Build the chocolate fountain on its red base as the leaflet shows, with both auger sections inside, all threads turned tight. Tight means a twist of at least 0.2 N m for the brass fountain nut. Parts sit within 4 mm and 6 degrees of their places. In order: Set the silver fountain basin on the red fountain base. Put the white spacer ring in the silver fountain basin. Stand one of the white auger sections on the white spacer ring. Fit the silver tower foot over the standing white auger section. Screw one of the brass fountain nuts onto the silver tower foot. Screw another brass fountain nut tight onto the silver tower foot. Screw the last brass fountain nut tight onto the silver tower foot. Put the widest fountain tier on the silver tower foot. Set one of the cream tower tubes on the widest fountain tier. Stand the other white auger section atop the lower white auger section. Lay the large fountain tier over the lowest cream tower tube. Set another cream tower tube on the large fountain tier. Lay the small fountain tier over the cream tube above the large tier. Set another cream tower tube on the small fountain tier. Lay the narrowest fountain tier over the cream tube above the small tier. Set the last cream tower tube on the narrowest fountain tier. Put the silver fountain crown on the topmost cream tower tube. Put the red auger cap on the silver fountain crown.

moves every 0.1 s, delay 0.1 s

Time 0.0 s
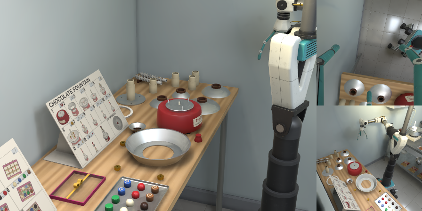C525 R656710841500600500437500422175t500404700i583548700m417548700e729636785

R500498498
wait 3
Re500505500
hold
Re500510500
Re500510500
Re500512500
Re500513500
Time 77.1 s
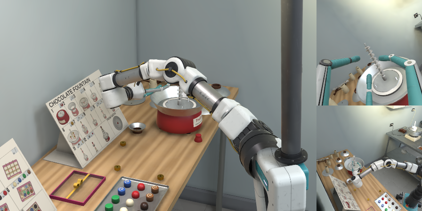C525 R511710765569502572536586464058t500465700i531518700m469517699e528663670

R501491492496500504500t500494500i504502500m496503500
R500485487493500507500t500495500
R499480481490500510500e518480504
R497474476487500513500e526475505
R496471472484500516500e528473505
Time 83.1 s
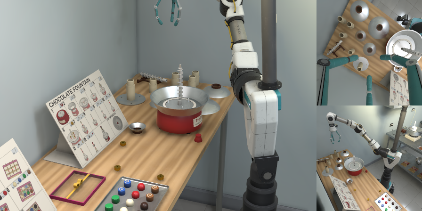C525 R520665849500600500471500404067t500460700i535520700m465520699e588632802

B493456497
B494461497
B494465497
B495471498
B496476498
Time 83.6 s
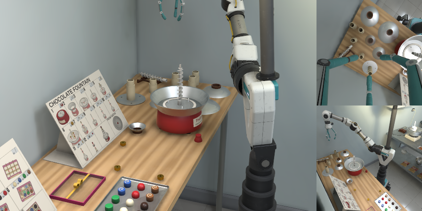C525 R524665872500600500470500405067t500460700i535520700m465520699e592632824

B497482499
B498487499
B499493499
hold
hold
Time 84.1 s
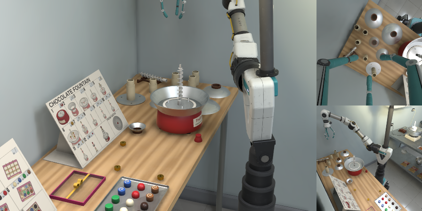C525 R526665880500600500470500405067t500460700i535520700m465520699e594631833

hold
hold
hold
R497505498500499500500
R492512495500497500500
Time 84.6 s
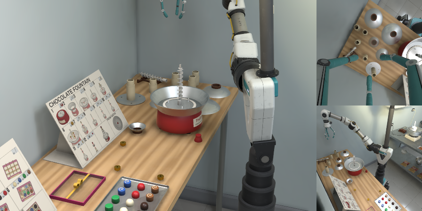C525 R526665879500600500470500405067t500460700i535520700m465520699e594632833

R482523491500495500500
R473534487500493500500
R463546484500490500500
R456555481500488500500
R451560479500487501500
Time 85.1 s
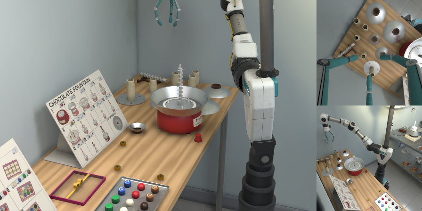C525 R516676876501600500478500402067t500460700i535520700m465520699e592634835

R450563478500487501500
R449563477500487501500
R449563477500487501500
R449563477499487501500
R449563477499486501500
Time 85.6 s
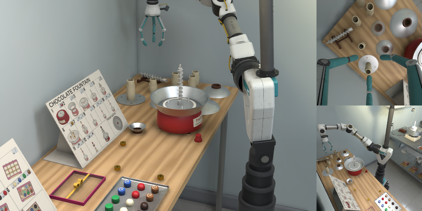C525 R497701868501600500495501400067t500460700i535520700m465520699e582640838

R449563478499486501500
R450563478500487502500
R453558480500488502500
R458552482500489502500
R468540485500491501500
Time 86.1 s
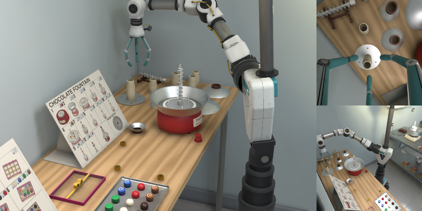C525 R477725860501600500513500401067t500460700i535520700m465520699e566647836

R477529489500494501500
R487516493
R495507495500498501500
hold
hold
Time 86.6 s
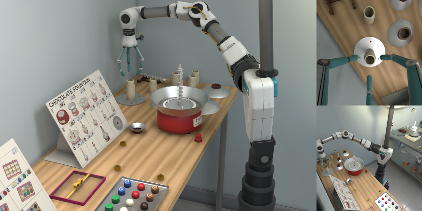C525 R469735856501600500520500402067t500460700i535520700m465520699e557652834

hold
R501498499
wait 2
R502503498
R502508498
R503518498
R503526498e498515506
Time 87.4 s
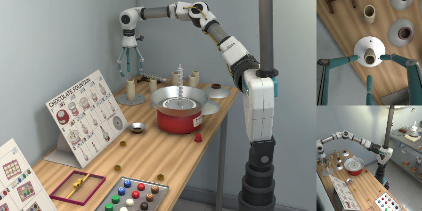C525 R469736856500600500520500402067t500460700i535520700m465520699e556652834

R503533498e497518507
R502535498e497520507
R502532499
R501526499
R501518499
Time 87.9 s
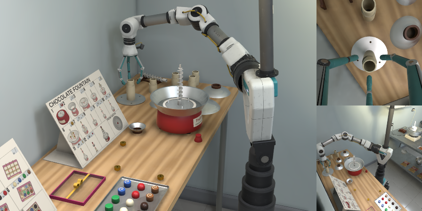C525 R469749856500600500520500402067t500460700i535520700m465520699e556658837

R501511498
hold
R502502498
hold
R502499499
